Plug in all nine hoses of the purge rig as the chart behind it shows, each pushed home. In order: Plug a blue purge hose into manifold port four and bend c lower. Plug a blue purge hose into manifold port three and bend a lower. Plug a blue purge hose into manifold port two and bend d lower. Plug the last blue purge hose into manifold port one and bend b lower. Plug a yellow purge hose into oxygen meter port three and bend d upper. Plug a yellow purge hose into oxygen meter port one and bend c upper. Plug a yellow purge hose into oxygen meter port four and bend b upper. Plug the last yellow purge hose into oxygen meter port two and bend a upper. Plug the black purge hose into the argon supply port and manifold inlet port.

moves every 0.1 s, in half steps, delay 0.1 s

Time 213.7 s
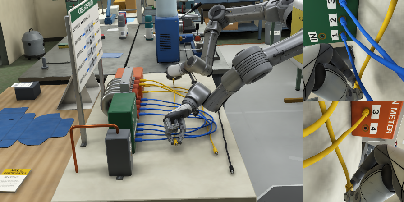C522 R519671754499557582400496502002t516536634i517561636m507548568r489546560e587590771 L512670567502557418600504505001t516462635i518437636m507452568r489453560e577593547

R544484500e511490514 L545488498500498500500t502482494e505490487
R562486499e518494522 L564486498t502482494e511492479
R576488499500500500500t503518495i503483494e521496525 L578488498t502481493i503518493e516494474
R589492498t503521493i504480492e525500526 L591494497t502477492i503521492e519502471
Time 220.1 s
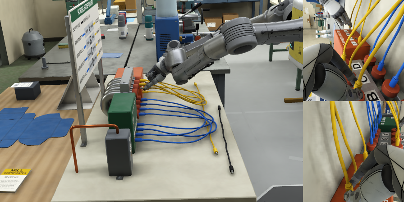C522 R487669741425566503501504400002t516536635i517561636m507549567r489547560e604614781 L484644649425566501495496400002t516462635i518437636m507451568r489453560e569571561

Lt498482494
L501498499t498482494
R500498497 L499500501t498482494
R497500497 L497502503t498482494
R496500496 L496502501t498482494
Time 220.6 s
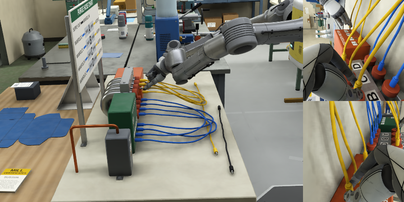C522 R487669741425566503501505400002t516536635i517561636m507549567r489547560e604614780 L484644649425566501495496400002t516462635i518437636m507451568r489453560e569572562

R496498496 L494500500t498482494
R496498496 L497500500t498482494
R496498496 L500500500t498482494
L499498499t498482494
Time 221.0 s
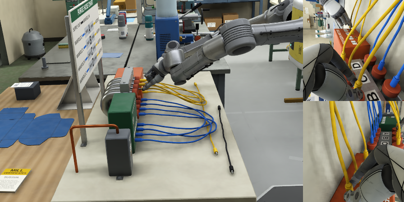C522 R485670740425566503501505400002t516536635i517561636m507549567r489547560e603614779 L483645650425566501495496400002t516462635i518437636m507451568r489453560e568573563

R499498499 L496496498t498482494
R497498497 Lt498482494
R496496498 L497498497t498482494
Rt504519494i503482493 Lt498482494
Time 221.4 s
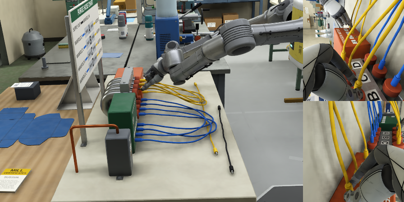C522 R484670740425566503501505400002t516536635i517561636m507549567r489547560e602615778 L482644650425566501495496400002t516462635i518438636m507451568r489453560e568573564

Rt505522492i504478491 Lt498481493i502518493
Rt505525491i504475489 Lt499478492i503521492
Rt505528489i505473487 Lt499474490i504524490
R499498499t506532486i507469484 Lt500471488i505528487
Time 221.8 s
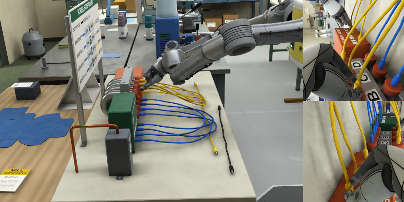C522 R484670740425566503501505400002t516537634i517561636m507549567r489547560e602615778 L481644650425566501495496400001t516462635i518437636m507451568r489453560e568573564

R497498497t506531486 L497498500t500468486i505531485
R493498498i506469484 L493498498t500466485i506532484
R492496500500500500500 L492498497t500466485
R490496501 L489500497t500467485
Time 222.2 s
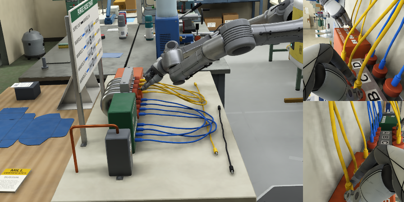C522 R484670740425566503501505400001t516537634i517561636m507549567r489547560e601615777 L481644650425566501495496400001t517461635i518438636m507451568r489453560e568573564

R489498500 L487500498t500467485
R487500498 L487500498t500467485
Lt500467486
R493496498 Lt500467486
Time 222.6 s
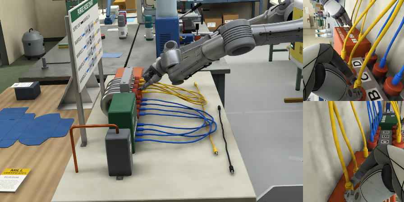C522 R483670740426567502501504400001t516537634i517561636m507549567r489547560e600615776 L480644650425566501495496400000t517461635i518438636m507451568r489453560e568574565

Lt500467485
Lt500467485
Lt500467485
Lt500467485
Rt504526490i505473488 Lt500471488i504528487
R496498498t502511497i502488496 L496500498t499488496i501512496
R499498499t500499500i500501500 L497500497t500501500i500499500
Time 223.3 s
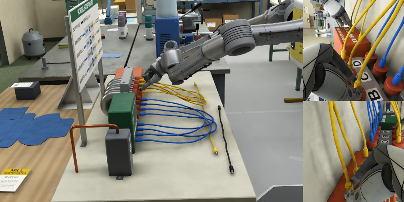C522 R483669740426567503501505400001t516537634i517561636m507549567r489547560e600615776 L480644650425566501495496400001t517461635i518438636m507451568r489453560e567574565

R501498499 L500500497
R504498499 L503500497
Rt500500499i500500499 L506498497t500501500i500500499
R509496497t500499500i500502500 L509496497t500502500i500498500
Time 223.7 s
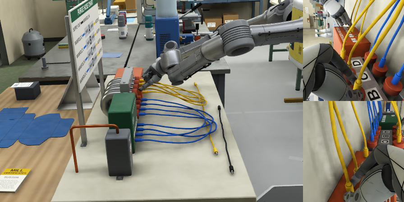C522 R483670740425567503501504400005t516535634i517563636m507549568r489547560e600615777 L480645650425566501495496400004t516464635i518436636m507451568r489453560e568574565

R520496498500502500500t499495500i499507500m500500502r500499502 L520498498t499505499i499495499m500500502r500501502
R530498497500504500500t499495500i499507500m500499503r500498505 L531498498500498500500i498494499m500502504r500503506
R533498497500504500500t499497500i499504500m500498508r500499505 L535500500500496500500i499497500m500502508r500503507
R530498497t500502500i500497500m500498511r500497509 L533500500500496500500t500498500i499501500m500501511r500502509
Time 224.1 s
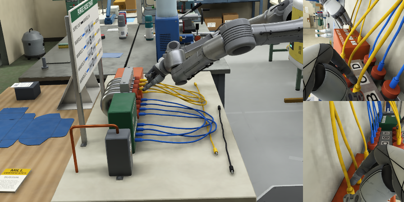C522 R487670740425567504499504400012t515530634i517569636m507548570r489546563e604614780 L484645650425566500496496400010t516468634i517430635m507452571r489455564e568573563

R518500496500502500500t501506500i501494500 L520500498t501495500i500504500m500500508
Ri501493500 L506500497i500506500
Rt501505500i501494500r500500502 Lt501496500
R500496497t500504500i500494500 Lt500497500i500505500
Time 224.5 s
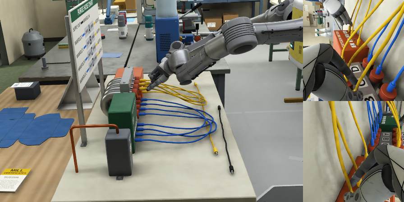C522 R490670740426567505497504400003t516535634i517563636m507547580r489543571e607613783 L487645650425566499497496400004t516464634i517434636m507453580r489456571e569571561

Rt500504500i500494499 L501496499t501497500i501506500
R501496499t501504500i501494499 L501496499t501497500i501506500
Rt501504500i501494499 Lt501497500i501506500
R499498499t501505500 L499498499t501496500i501506499
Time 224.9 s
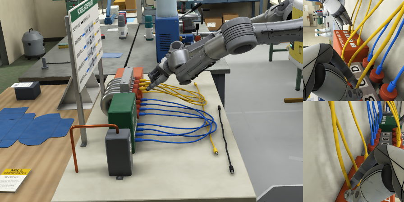C522 R490670740426567505497504400000t517539634i518559636m507547580r489543572e606613783 L487645650425566499497496400000t517461634i518440636m507453580r489456572e569571562

R493498498t501506500i501493499 L492498497t501495500i501507498
R486498500t501506498 L486498494t501496500i500503499
R479498504t501510497i502489497m500500499r500500498 L479500492t501487496i502515495m500500499r500500499
R473498506t501511496i501489496m500500498 L473502489t503472488i505529487m500500497r500500497
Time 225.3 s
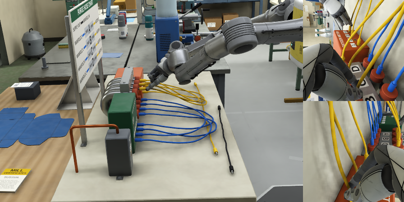C522 R489670740426567505498504400000t516539635i518557636m507547580r489543571e606614782 L486645650425566500497496400000t517461635i518441636m507453580r489456572e569572562

R470498506t501512497m500500497r500500497 L473502489t506460479i509541477m500500496
R467498506t501512497i501487496m500500497 L469502488t506459479i509540477r500500497
R470500503t501513496i502485495r500501498 L468502489t505459479i508540476m500500497r500500497
R469500502t502514496i503484495m500500498 L466504491t506459479m500500497r500500497
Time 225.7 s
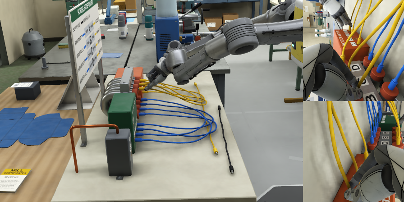C522 R488670741426567504498504400000t517540635i517558636m507547577r489544568e603615779 L485645650426567500496496400000t517461635i518443636m507453576r489456567e568573564

R467500500t502515495i503483494r500501498 L468504492t506459479m500500497r500500497
R466500499t502517494i503482493 L469504493t505459479i508541476m500500497r500499497
R469502496t502518494i502481493m500500499 L470504495t505459479m500500497r500499497
R472502496t502519493i503480492r500500499 L472504496t505459479m500500497r500499497
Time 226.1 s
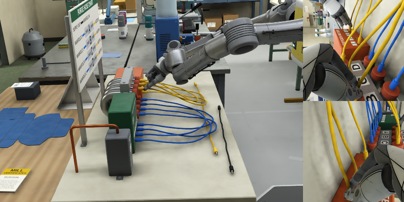C522 R486670740426567504498504400000t517540635i517558636m507547575r489545566e602614778 L484645650426567500496496400000t517460635i518443636m507453572r489456564e568574565

Rt502520493i504479492m500500498 L472504494t505459479m500500497r500499497
R474500502t503522492i504478491 L471504489t505459479m500499497
R474502502t502519494i501480492r500500499 Lt505459479r500499499
Rt502519494 L471504489t505459479m500499499r500499499
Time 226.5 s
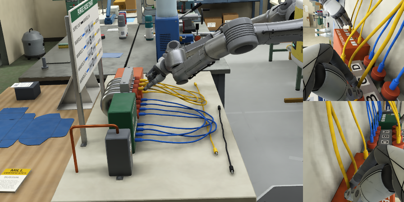C522 R486670740426567505498504400000t517540635i518558636m507547573r489545566e601615778 L484645650426567500496496400000t517461635i518443636m507452568r489455561e568573565

Rt502520493i502478491 Lt505459479
Rt502515495i495482493 Lt505459479
Rt501511496i495485494r500500501 Lt505459479
Rt501512496i500482493m500500501 Lt505459479
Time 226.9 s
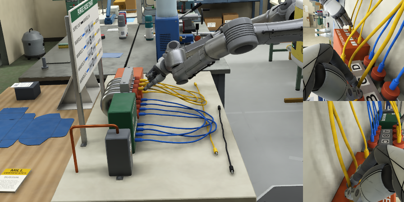C522 R486670741426567505497504400000t517542634i520559637m507547573r489545565e601615778 L484645650426567500496496400000t517461635i518443636m507452568r489454560e568573564

Rt502514495i501482493 Lt505459479
R480498499t502516495i502482493 L475504491t505459479
R484498501t502518494i503481493 L482504490t505459479
R490498498t502519494i503479492 L489502491t505459479
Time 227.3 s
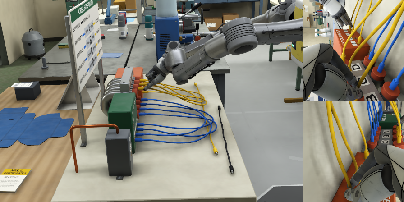C522 R486670740426567505498504400000t517540634i518558636m507547574r489545566e602614779 L484645650426567500497496400000t517461635i518443636m507452568r489454560e568573564

R496498498t502520493i503478491m500500499r500500499 L493502493t505459479
R499498496t502517494i501480492m500501500r499500500 L496502493t505463481i508537479m500500501r500500501
R497496497t501508497i501492497m500500502r500499502 L497502494t502478491i503520491m500501505r500502505
R500498497t499498500i498504499m500500506r500499505 L497500494t500498498i500498498m500501509r500503507
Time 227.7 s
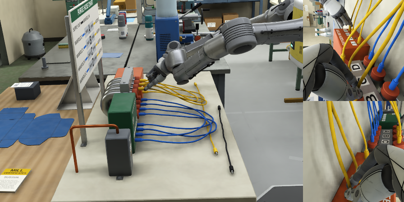C522 R486670740426567505497505400000t517541634i521558637m507547574r489545565e603614780 L484645650425567499497496400000t517461635i518443636m507452568r489454561e568572563

R502498496t499494500i497509499r500499505 L500500494t499505499i498490499m500499508r500501506
R504494496t499494500i498509498m500500504 L504498496t499506500i497490499m500500507r500501506
R507490496t499494500i497509499 L510492499t499507500i497491499m500500502r500500505
R513484496i498503500 L514484500t499503500i499497500m500500502
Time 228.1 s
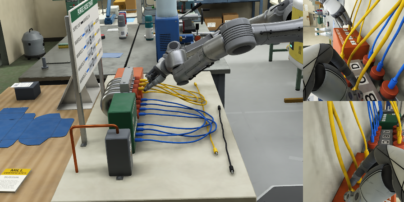C522 R486670740426567505497505400006t516535634i518566635m507547580r489543571e604614780 L484645650425566499497496400006t516465634i517434635m507452579r489456569e568572563

R518474496t500499500i499500501 L517474498t500500501m500501501
R520466498t500501500 L518466496t500499500i500502501
R517462498i500498500 L517464498
R511472497 L513474499
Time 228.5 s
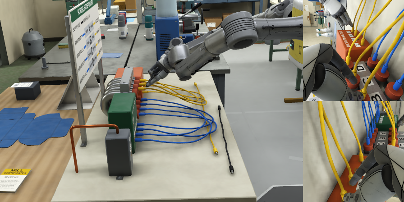C522 R490664740425567505497505400008t516533634i516568636m507547580r489543571e606610784 L488639650425566499497496400007t516466634i516432635m507453580r489456571e569567561

R506486497t500501500 L506486497
hold
hold
hold
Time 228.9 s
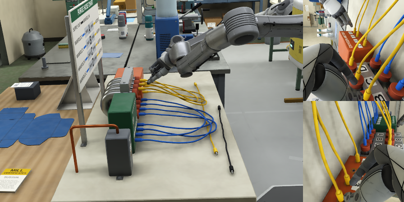C522 R490662740426567505497504400006t516534634i517567635m507547580r489543571e607608786 L488637650425566499497496400006t516466634i517433636m507453580r489456571e570563561

R510492496500506500500 L510492499500494500500
R517486495499512501500 L517486500501486501500
R523484495500520503500 L524484502501480501500
R526484495500526503500 L525486501501474501500
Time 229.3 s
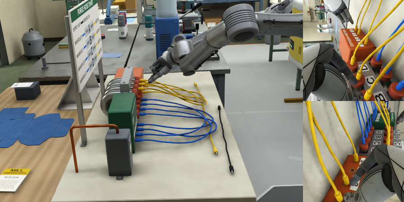C522 R493661740426566510491504401006t516534634i517567635m507547580r489543571e608606788 L491636650425566494504496400006t516466634i517433636m507453580r489456571e570561561

R523486492500528503500 L525488501501470501500e496468531
R520490489499530501500 L523490501500470503500e495470538
R517492486499524501500 L518492499500474503500e493480537
R516494493499518501500e449386466 L514496498500478503500e495492521
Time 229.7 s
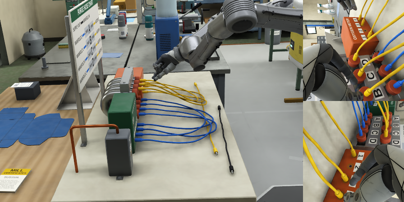C522 R497658739428564525469503405006t516534634i517567635m507547580r489543571e607589790 L495633650427565479525497403006t516466634i517434636m507453580r489456571e570554567

R514498498500518500500e450406459 L511498497500482503500e495494524
R513496499500518500500e463436464 L511498500501484501500
R517498500500520500500 L514496498501482501500
R524498499499526501500 L523500484500474503500
